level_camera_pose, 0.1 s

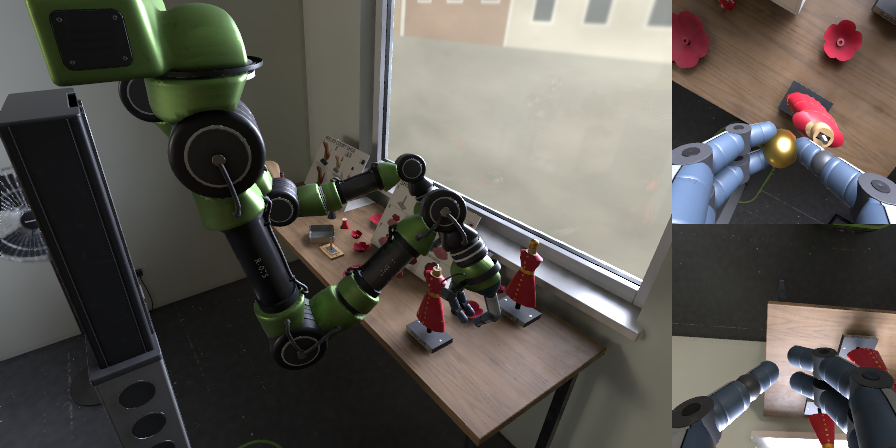R 255 550 602, 13 98 11, -66 0 75, 7, tips 0 -13 145, 12 11 146, -12 11 147. L 243 617 970, 1 99 13, 83 6 -56, 13, tips 0 15 145, 12 -14 146, -12 -15 146. Base. Camera 1737, -1 49 87, 100 2 0
R564637400513598511434500575007t500500500i500500500m500500500 L561654492501599513583506444013t500500500i500500500m500500500 B500500500

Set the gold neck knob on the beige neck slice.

Ri500500501 L567653487500600503597501476000t500488495i500509497m500511496
